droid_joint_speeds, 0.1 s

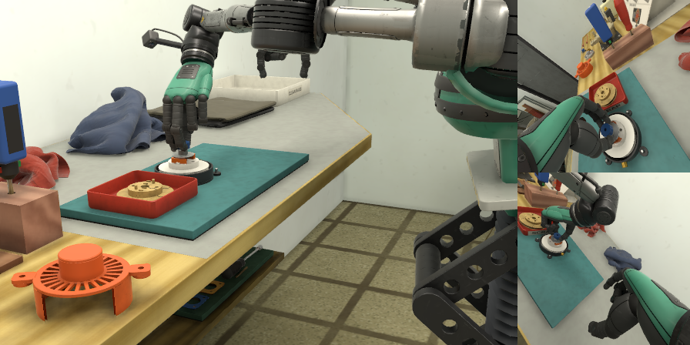R joints 104 80 -78 135 -104 76 -131, 429 -217 179, 0 1 -100, 99 16 0, 44, tips 15 6 125, 15 87 125, 7 43 74, -10 40 66, -22 39 60. L joints 102 -4 -98 53 77 -116 141, 561 20 86, -1 0 -100, -1 -100 0, 20, tips 15 -29 124, 24 -64 126, 6 -64 126, -10 -40 66, -21 -40 60. Torso joints 229. Base. Camera 170 1009 339, 24 -93 -28, -97 -24 -2

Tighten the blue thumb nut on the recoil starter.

[0.01, -0.01, 0.01, 0.01, 0.01, 0.01, 0.01, 0.54, 0.000, 0.000, 0.000, 0.000, 0.000, 0.000, 0.000, 0.000, 0.000, 0.000, 0.000, 0.000, 0.000, 0.000, 0.000, 0.33, 0.34, -0.42, 0.88, 0.14, 0.49, -0.43, 0.95, 0.000, 0.000, 0.000, 0.003, 0.022, -0.003, 0.000, 0.000, 0.000, 0.000, 0.000, 0.000, 0.000, 0.000, 0.000, -0.002, 0.000, 0.000, 0.00]
